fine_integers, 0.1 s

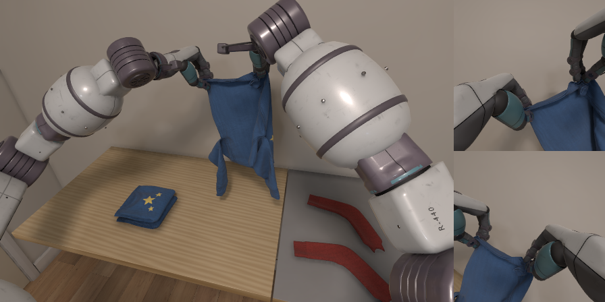R 894 -84 537, 47 18 -86, 81 28 51, 0, tips 19 54 151, 30 68 154, 5 68 154. L 884 76 488, 54 -26 -80, -84 -14 -52, 0, tips 20 -52 151, 28 -69 154, 5 -66 152. Camera 226 -302 752, 75 37 -56, 42 -91 -4
89437,-8418,53661,16059,22681,6314,0,1865,5424,15062,3022,6772,15447,505,6801,15442,88363,7568,48835,-20605,19213,-8892,0,2000,-5237,15087,2767,-6874,15431,531,-6554,15189

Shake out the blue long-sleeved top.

89553,-8452,53887,15179,23136,6746,37,2615,8421,13572,2881,4430,14333,658,5526,14782,87822,8221,50614,-19860,19376,-8077,0,2584,-8321,13595,2904,-4445,14297,626,-5790,14804
